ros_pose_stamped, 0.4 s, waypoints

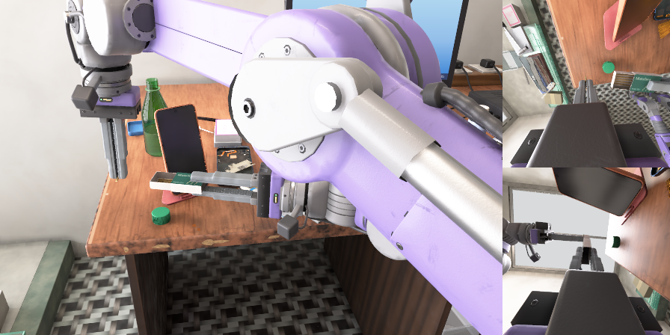R 579 411 85, 30 95 0, 0 0 -100, 14. L 606 539 105, 1 5 -100, -11 -99 -5, 2. Camera 7 416 437, 86 -14 -49, -15 -99 1
right_pose: {position: {x: 0.5795, y: 0.4107, z: 0.0853}, orientation: {x: -0.698, y: 0.107, z: -0.106, w: 0.700}}
right_gripper: {position: 0.0145}
left_pose: {position: {x: 0.6060, y: 0.5390, z: 0.1049}, orientation: {x: -0.998, y: 0.057, z: -0.002, w: 0.023}}
left_gripper: {position: 0.0024}

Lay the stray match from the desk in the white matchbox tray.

right_pose: {position: {x: 0.5796, y: 0.4105, z: 0.0852}, orientation: {x: -0.696, y: 0.106, z: -0.108, w: 0.702}}
right_gripper: {position: 0.0117}
left_pose: {position: {x: 0.6044, y: 0.5245, z: 0.1203}, orientation: {x: -0.996, y: -0.090, z: -0.001, w: 0.017}}
left_gripper: {position: 0.0045}
